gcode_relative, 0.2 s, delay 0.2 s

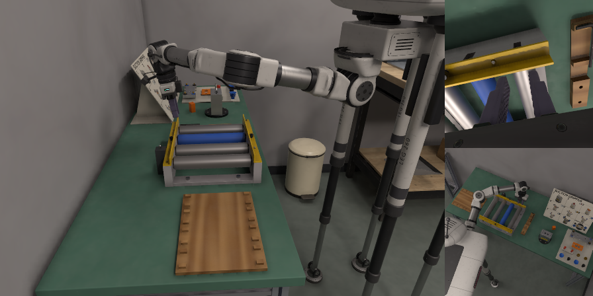R 747 -298 137, -15 3 -99, -21 -98 0, 26. Base. Camera 846 779 553, -22 -86 -47, -97 25 -1

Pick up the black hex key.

G91 G1 X-13.6 Y-43.4 Z-1.5 A0.6 B3.3 C0.1 S25.9
